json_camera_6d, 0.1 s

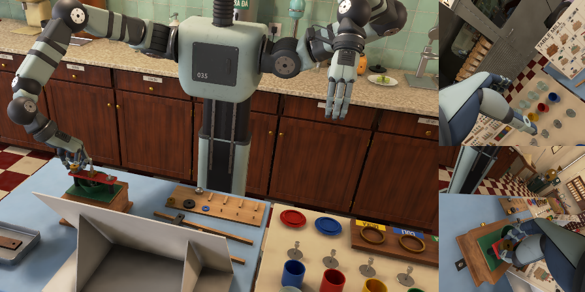R -407 55 1076, -5 86 51, 99 -2 12, 17, tips 12 24 104, 20 53 105, 5 55 105, -9 36 47. L 242 -90 832, -6 86 51, 25 -48 84, 81, tips 13 10 103, 18 -89 104, 3 -89 105, -11 -90 102. Base. Camera 776, 6 -86 -51
{"right": {"position": [-0.407, 0.055, 1.076], "rotation": [-0.115, -0.517, 0.848, 0.992, -0.016, 0.125], "gripper": 0.017, "thumb": [0.012, 0.024, 0.104], "index": [0.020, 0.053, 0.105], "middle": [0.005, 0.055, 0.105], "ring": [-0.009, 0.036, 0.047]}, "left": {"position": [0.242, -0.090, 0.832], "rotation": [-0.966, -0.174, 0.189, 0.251, -0.479, 0.841], "gripper": 0.081, "thumb": [0.013, 0.010, 0.103], "index": [0.018, -0.089, 0.104], "middle": [0.003, -0.089, 0.105], "ring": [-0.011, -0.090, 0.102]}, "base": [0.000, 0.000, 0.000]}

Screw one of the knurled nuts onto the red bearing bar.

{"right": {"position": [-0.406, 0.058, 1.075], "rotation": [0.356, -0.459, 0.814, 0.933, 0.225, -0.281], "gripper": 0.002, "thumb": [0.013, 0.039, 0.100], "index": [0.019, 0.046, 0.102], "middle": [0.005, 0.046, 0.102], "ring": [-0.009, 0.036, 0.047]}, "left": {"position": [0.242, -0.089, 0.832], "rotation": [-0.966, -0.173, 0.190, 0.251, -0.479, 0.841], "gripper": 0.081, "thumb": [0.013, 0.010, 0.103], "index": [0.018, -0.089, 0.104], "middle": [0.003, -0.089, 0.105], "ring": [-0.011, -0.090, 0.102]}, "base": [0.000, 0.000, 0.000]}
